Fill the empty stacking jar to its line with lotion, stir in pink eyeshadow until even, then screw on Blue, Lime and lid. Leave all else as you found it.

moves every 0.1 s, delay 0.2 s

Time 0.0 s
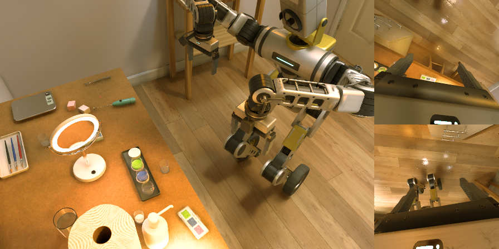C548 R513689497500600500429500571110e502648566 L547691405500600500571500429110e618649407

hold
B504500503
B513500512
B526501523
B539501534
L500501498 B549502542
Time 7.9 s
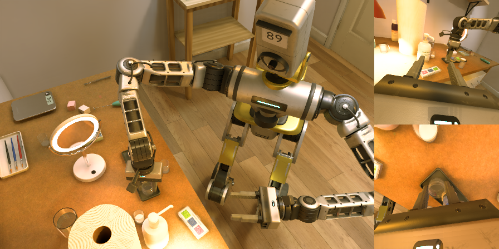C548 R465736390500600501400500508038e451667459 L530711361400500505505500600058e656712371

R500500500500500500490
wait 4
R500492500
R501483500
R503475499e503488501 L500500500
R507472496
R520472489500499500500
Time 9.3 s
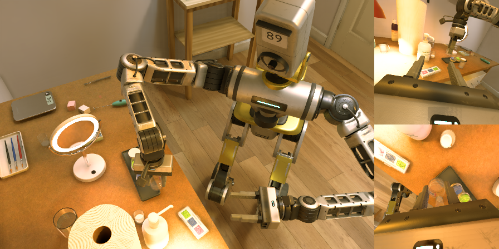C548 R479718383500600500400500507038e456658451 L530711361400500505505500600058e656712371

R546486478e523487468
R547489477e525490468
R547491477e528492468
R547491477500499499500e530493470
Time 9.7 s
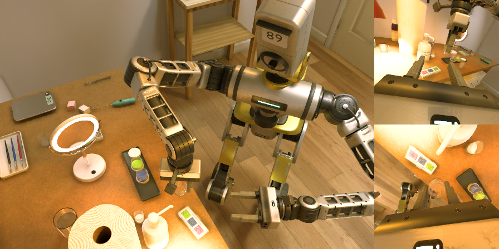C548 R499711373499600501400499506038e467652437 L530711361400500505505500600058e656712371

R545490477e532494471
R542491480e531495475
R538495485
R533502491499499500500
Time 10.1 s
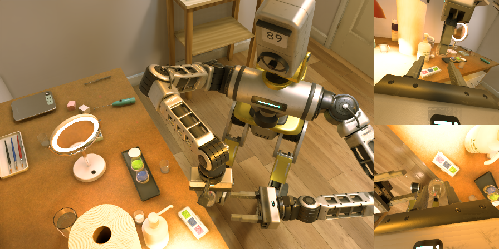C548 R519707364500600501400500505038e480649424 L530711361400500505505500600058e656712371

R529508496
R523510499
R517508499
R509504500
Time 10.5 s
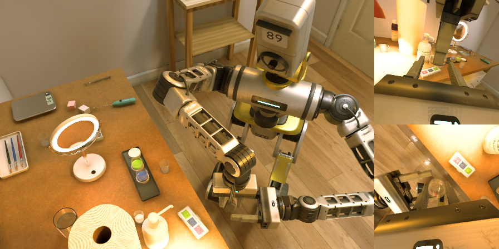C548 R532710361500600500400500505038e488650418 L530711361400500505505500600058e656712371

hold
R500500500
L500500500500500500460
L500500500500500500460
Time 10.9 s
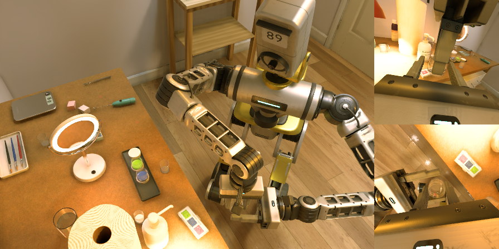C548 R534711361500600500400500505038e490650417 L530711361400500505505500600056e656712371

L500500500500500500460
hold
hold
L500500499
hold
hold
R500500500500500500518
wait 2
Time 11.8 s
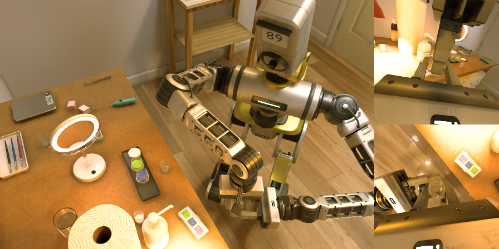C548 R534711361500600500400500505040e490650417 L530711361400500505505500600039e656712371

hold
R500495500
R500487500
R500477500
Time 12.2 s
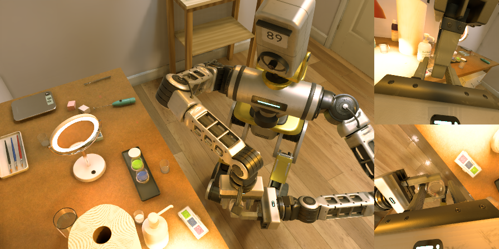C548 R534711361500600500400500505056e490650417 L530711361400500505505500600039e656712371

R500468500
R500466500e508486505
R500473500e507488505
R500484500
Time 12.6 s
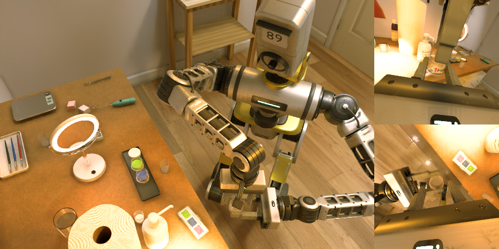C548 R534698361500600500400500505056e492645419 L530711361400500505505500600039e656712371

R500493500
hold
hold
hold
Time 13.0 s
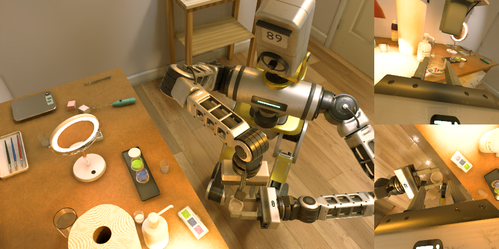C548 R534693361500600500400500505056e493644420 L530711361400500505505500600039e656712371

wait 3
R493501499500503500500
R484500497499506500500
R471500493497510500500
R461500491496513501495
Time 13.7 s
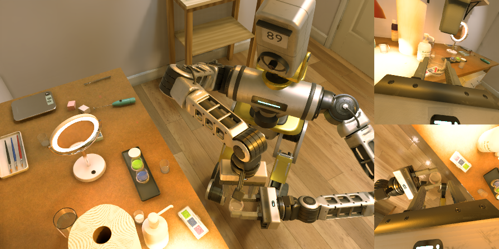C548 R531693360500600500400500509056e491644421 L530711361400500505505500600039e656712371

R455500490496515501500
R453500489496516501496
R452500488496517501500e487501509
R451500489496517502500
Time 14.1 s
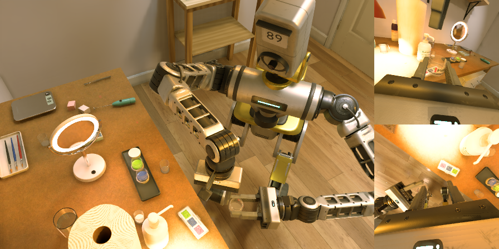C548 R509693355498600493406500534048e483645425 L530711361400500505505500600039e656712371

R452500489496516503500
R452500489496516502500
R453500490496516502500
R457500491497515503500
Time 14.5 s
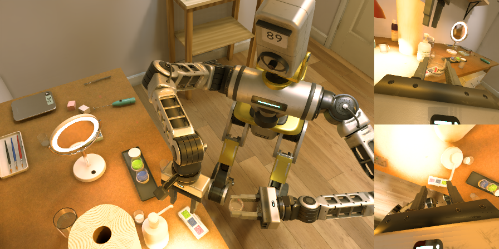C548 R491693351493599489415500553048e479647427 L530711361400500505505500600039e656712371

R468500493498511503500
R480500495498506502500
R490500498499503501500
hold
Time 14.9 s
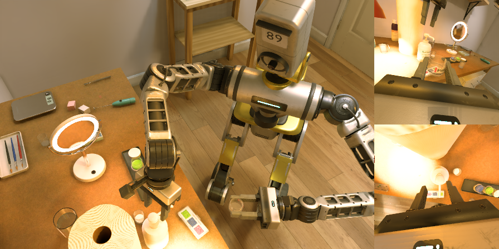C548 R476693348488598487426500567048e478649427 L530711361400500505505500600039e656712371

hold
hold
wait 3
L492502500500498500500
L481504500500494501500
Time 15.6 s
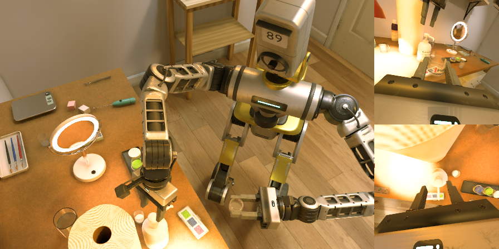C548 R475693348488598487426500568048e478649427 L530711361400500505505500600039e656712371

L466505500500489501500
L455507500500485500500
L450509499500483499500e442480478
R500501500 L450511498500482499500e437493488
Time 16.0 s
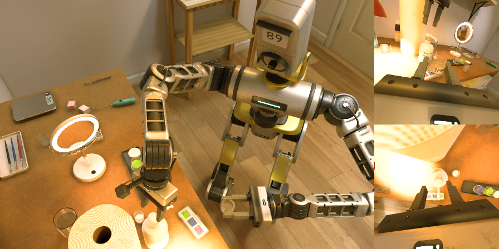C548 R475693348488598487426500568048e478649427 L516713361400499491491500600039e643706363

R500506500 L453511499500484499500e438500496
R499513501500501500500 L457508499499486500500e444503502
R499520501500502500500 L465505496500491500500
R499523501499502500500 L473502493
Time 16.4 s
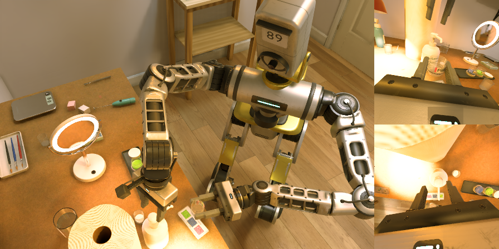C548 R475696348488598487427500568048e477650427 L496717361405499468468500595039e617706361

R500521501499502500500 L479500491
R500516501 L483500493
R500508501e500500500 L490500497
R500502500
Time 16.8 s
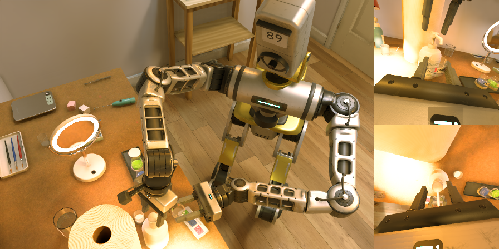C548 R475704349487598487429500570048e474653428 L486717358406499465465500594039e607706363

hold
R500500500500500500460
R500500500500500500460
R500500500500500500466
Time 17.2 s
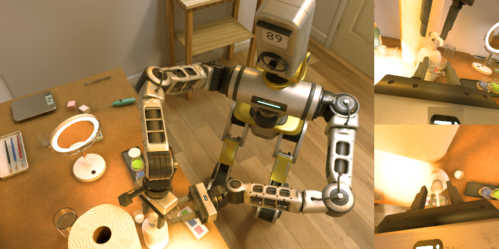C548 R475705349487598487429500570047e474652428 L485718358406500465465500594039e606706363

hold
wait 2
R500507500
R500513500
R500517500
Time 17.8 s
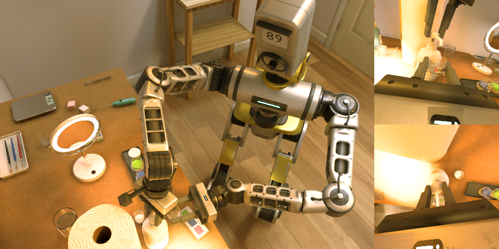C548 R475706349487598487429500570028e474652428 L485717358406500465465500594039e606706363

R500518500
R500515500
hold
hold
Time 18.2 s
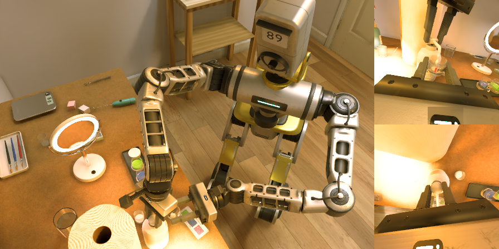C548 R475709349487598485429501570028e473653428 L485717358406499465465500594039e606707363

hold
hold
R500512500
R500505500
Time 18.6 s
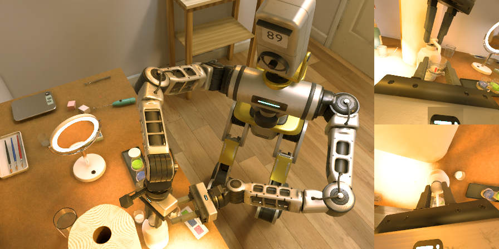C548 R475709349487598485429501570028e473653428 L485717358406499465465500594039e606707363

R500498500
R501494500 L500500499
R501494500
R500496500
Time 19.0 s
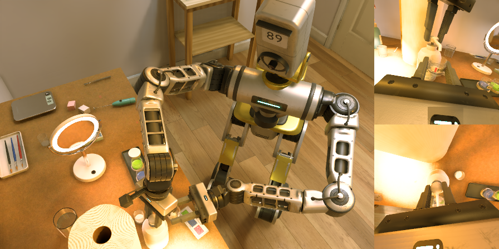C548 R475707349487598486429501570028e474653428 L485717358406500465465500594039e606707363

hold
hold
R501500500
hold
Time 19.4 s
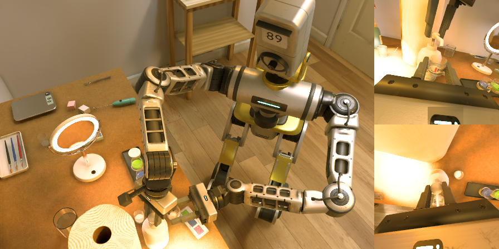C548 R475706349487598486429501570028e474652428 L485717357406500465465500594039e606706363

R500501500
R500506500
R500513500
R500517500
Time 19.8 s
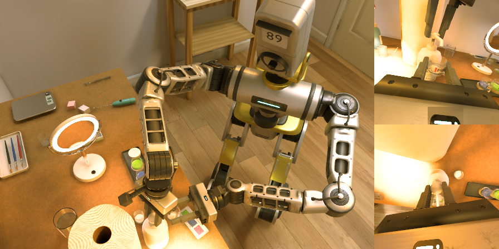C548 R475706349487598486429500570028e474653428 L485717357406500465465500594039e606706363

R500518500
R500515500
hold
hold
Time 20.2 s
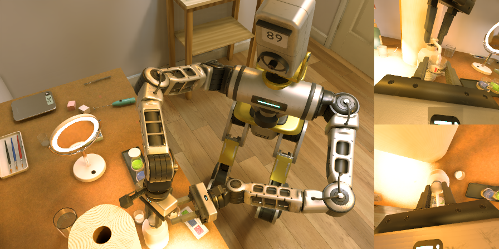C548 R475709349487598485429501570028e473654428 L485717358406499465465500594039e606706363

hold
hold
R500512499
R500505499
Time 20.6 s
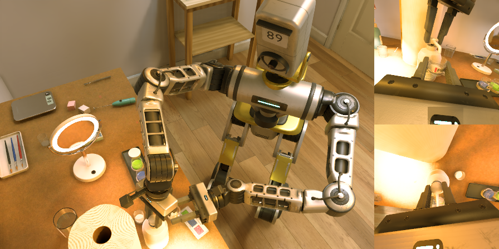C548 R475709349487598485429501570028e473654428 L485717358406499465465500594039e606707363

R500498500
R500494500
R500494500
R500496500
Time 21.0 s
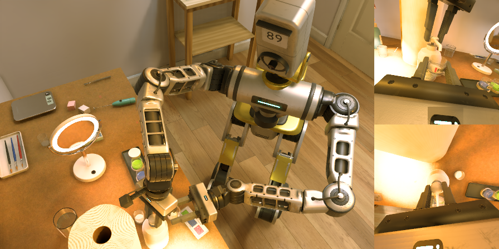C548 R475707349487598486429501570028e473653428 L485717358406500465465500594039e606707363

hold
hold
hold
hold
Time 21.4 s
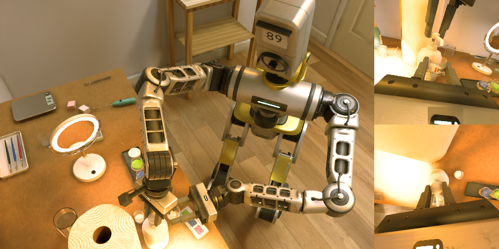C548 R475706349487598486429500570028e474653428 L485717357406500465465500594039e606706363

R500501500
R500504500
R500509500
R500512500e500501499
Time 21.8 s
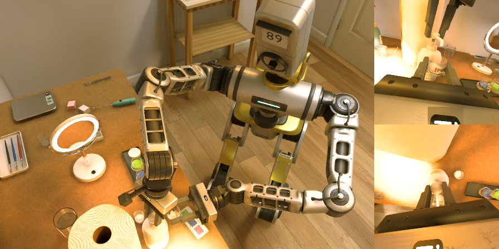C548 R475706349487598486429500570028e474653428 L485717357406500465465500594039e606706363

R500513499
R500510499
hold
hold
